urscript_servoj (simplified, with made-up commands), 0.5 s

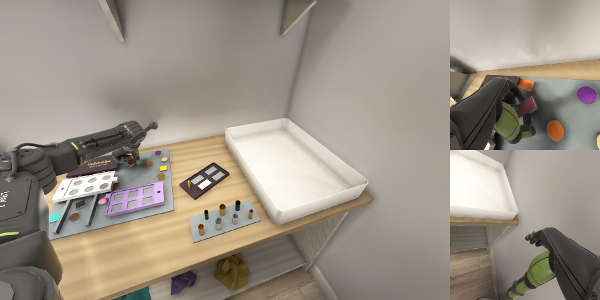R joints 88 82 -60 134 -100 87 -130, 379 -302 242, 0 0 -100, 100 0 0, 96, tips 15 -12 123, 21 106 124, 4 106 125, -13 107 122, -28 104 102. L joints 77 67 -91 67 52 -75 94, 491 626 20, -1 0 -100, -11 -99 0, 13, tips 18 -27 106, 18 -66 108, 6 -43 70, -10 -40 62, -21 -39 56. Torso joints 344. Base. Camera 101 35 546, 73 31 -61, 39 -92 0
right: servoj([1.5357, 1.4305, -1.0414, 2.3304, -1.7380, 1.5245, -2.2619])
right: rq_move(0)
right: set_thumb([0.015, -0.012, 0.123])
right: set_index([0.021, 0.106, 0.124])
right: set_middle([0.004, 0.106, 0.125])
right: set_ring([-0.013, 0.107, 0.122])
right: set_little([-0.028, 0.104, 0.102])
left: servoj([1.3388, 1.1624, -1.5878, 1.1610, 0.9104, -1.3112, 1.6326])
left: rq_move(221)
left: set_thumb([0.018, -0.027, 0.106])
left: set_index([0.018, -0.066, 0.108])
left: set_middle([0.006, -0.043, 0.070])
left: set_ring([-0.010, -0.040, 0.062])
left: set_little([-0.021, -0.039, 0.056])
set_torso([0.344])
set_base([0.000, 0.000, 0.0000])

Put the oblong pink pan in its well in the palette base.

right: servoj([1.5350, 1.4311, -1.0418, 2.3309, -1.7387, 1.5234, -2.2618])
left: servoj([1.3895, 1.1052, -1.6071, 1.4931, 0.8733, -1.5202, 1.8285])
left: rq_move(255)
left: set_thumb([0.018, -0.030, 0.105])
left: set_index([0.018, -0.061, 0.106])
left: set_middle([0.006, -0.043, 0.065])
left: set_ring([-0.010, -0.041, 0.058])
left: set_little([-0.021, -0.040, 0.052])
